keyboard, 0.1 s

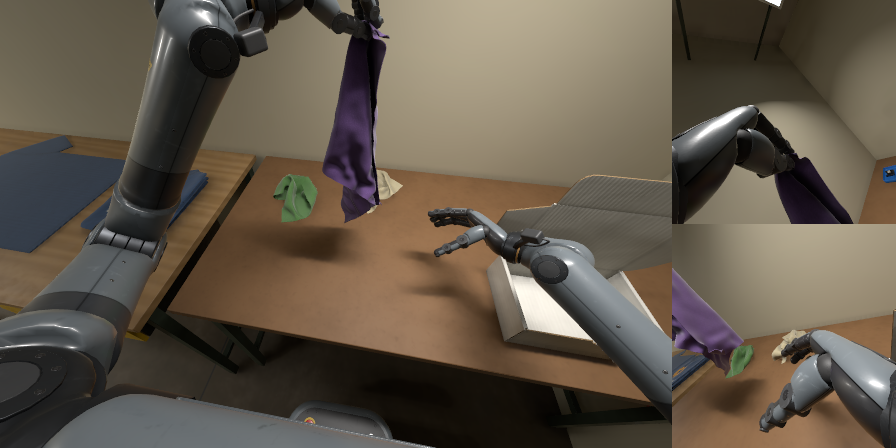R 241 446 362, -85 51 14, 14 -3 99, 89, tips 16 -6 124, 28 100 125, 6 100 125, -17 100 121. L 45 68 433, 72 58 38, -51 81 -28, 0, tips 15 -37 125, 24 -51 125, 6 -51 126, -13 -48 121. Base. Head 9 49. Camera 624, 0 75 66, 100 0 0

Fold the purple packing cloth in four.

R> a3 w3 j2 L> a1 r1 s1 e3
